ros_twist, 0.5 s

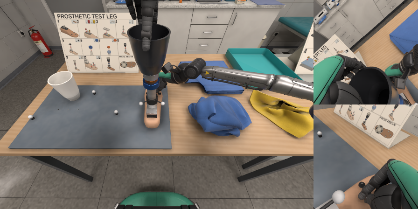R 544 18 859, -21 42 -88, 87 49 2, 0, tips 8 52 121, 17 47 124, 6 45 70, -10 41 61, -21 40 55. L 451 17 1150, 0 0 -100, -100 7 0, 96, tips 15 11 123, 21 -105 124, 4 -103 125, -12 -101 122, -28 -101 104. Base. Head 0 42. Camera 145 0 1266, 64 0 -77, 0 -100 0

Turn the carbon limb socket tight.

right_twist: {linear: {x: -0.001, y: 0.001, z: -0.002}, angular: {x: 0.00, y: 0.00, z: 0.00}}
right_gripper: {position: 0.000}
right_thumb: {thumb_x: 0.002, thumb_y: 0.033, thumb_z: -0.014}
right_index: {index_x: 0.006, index_y: -0.034, index_z: -0.014}
right_middle: {middle_x: 0.000, middle_y: 0.001, middle_z: -0.005}
right_ring: {ring_x: 0.001, ring_y: -0.001, ring_z: -0.004}
right_little: {little_x: 0.001, little_y: 0.001, little_z: -0.002}
left_twist: {linear: {x: 0.001, y: 0.001, z: 0.000}, angular: {x: 0.01, y: 0.00, z: 0.35}}
left_gripper: {position: 0.096}
left_thumb: {thumb_x: 0.000, thumb_y: -0.001, thumb_z: 0.001}
left_index: {index_x: 0.000, index_y: 0.009, index_z: 0.004}
left_middle: {middle_x: 0.000, middle_y: 0.020, middle_z: 0.003}
left_ring: {ring_x: 0.000, ring_y: 0.009, ring_z: 0.001}
left_little: {little_x: 0.000, little_y: 0.007, little_z: 0.004}
cmd_vel: {linear: {x: 0.000, y: 0.000}, angular: {z: 0.000}}
head: {pan: 0.00, tilt: 0.00}
